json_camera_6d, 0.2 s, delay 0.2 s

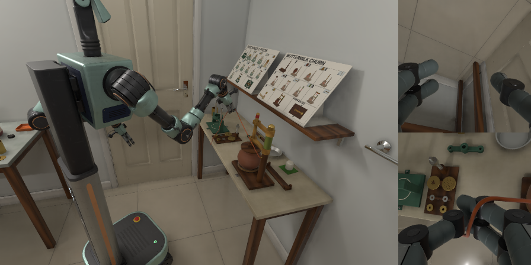R 185 -131 1169, 39 52 76, 41 64 -65, 0, tips 0 4 141, 12 0 144, -12 -3 144. L -465 60 1317, 27 71 66, -64 -38 67, 54, tips 0 36 146, 12 -35 146, -12 -35 147. Base. Camera 758, 3 -88 -48
{"right": {"position": [0.185, -0.131, 1.169], "rotation": [0.822, -0.569, -0.035, 0.412, 0.635, -0.653], "gripper": 0.000, "thumb": [0.000, 0.004, 0.141], "index": [0.012, 0.000, 0.144], "middle": [-0.012, -0.003, 0.144]}, "left": {"position": [-0.465, 0.060, 1.317], "rotation": [-0.719, 0.598, -0.354, -0.642, -0.377, 0.667], "gripper": 0.054, "thumb": [0.000, 0.036, 0.146], "index": [0.012, -0.035, 0.146], "middle": [-0.012, -0.035, 0.147]}, "base": [0.000, 0.000, 0.000]}

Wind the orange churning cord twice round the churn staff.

{"right": {"position": [0.264, -0.161, 1.200], "rotation": [0.848, -0.521, -0.092, 0.348, 0.680, -0.646], "gripper": 0.000, "thumb": [0.000, 0.026, 0.124], "index": [0.012, -0.018, 0.133], "middle": [-0.012, -0.022, 0.131]}, "left": {"position": [-0.465, 0.060, 1.317], "rotation": [-0.720, 0.597, -0.354, -0.642, -0.378, 0.667], "gripper": 0.054, "thumb": [0.000, 0.036, 0.146], "index": [0.012, -0.035, 0.146], "middle": [-0.012, -0.035, 0.147]}, "base": [0.000, 0.000, 0.000]}
